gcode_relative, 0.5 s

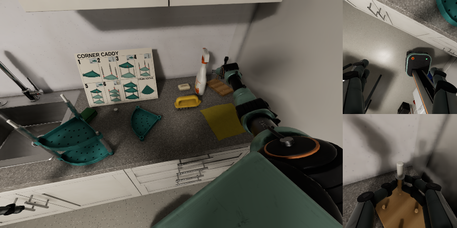R 658 -766 91, 65 -53 -54, -63 -77 0, 9, tips 0 -13 145, 12 15 146, -12 11 146. L 380 351 159, 0 0 -100, 0 -100 0, 126, tips 0 75 145, 12 -74 147, -12 -74 147. Base. Head -32 48. Camera 121 -43 594, 57 -35 -74, -53 -85 0

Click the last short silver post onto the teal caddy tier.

T1 G91 G1 X-71.9 Y52.1 Z19.1 A4.2 B12.6 C1.0 S0.0
T1 M100 (thumb) 0.0 4.7 -3.4
T1 M100 (index) 0.0 -3.9 -3.0
T1 M100 (middle) 0.0 -4.0 -2.0
T2 G91 G1 X-0.1 Y-0.1 Z0.1
